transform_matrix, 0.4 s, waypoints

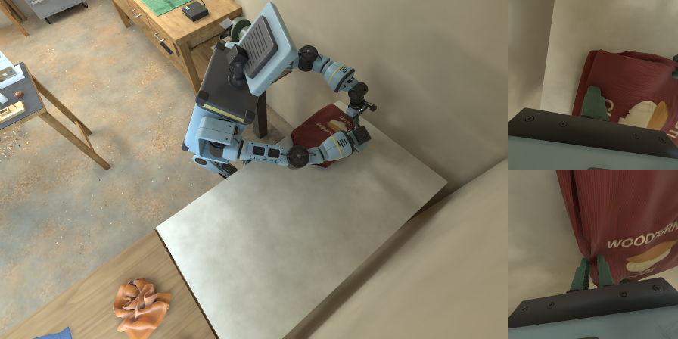R 666 -11 81, 3 40 -92, -78 58 23, 15. L 697 137 80, 21 -13 -97, -67 -74 -5, 0. Base. Camera 373 -818 1215, -14 46 -88, 98 17 -7
right matrix: -0.626 -0.779 0.025 0.666 -0.708 0.582 0.400 -0.011 -0.327 0.233 -0.916 0.081; gripper: 0.015
left matrix: 0.713 -0.669 0.210 0.697 -0.658 -0.742 -0.129 0.137 0.242 -0.047 -0.969 0.080; gripper: 0.000
base: 0.000 0.000 0.000

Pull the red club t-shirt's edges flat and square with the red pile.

right matrix: -0.625 -0.780 0.025 0.669 -0.710 0.581 0.398 -0.013 -0.325 0.231 -0.917 0.087
left matrix: 0.717 -0.661 0.219 0.697 -0.650 -0.748 -0.130 0.138 0.250 -0.049 -0.967 0.085
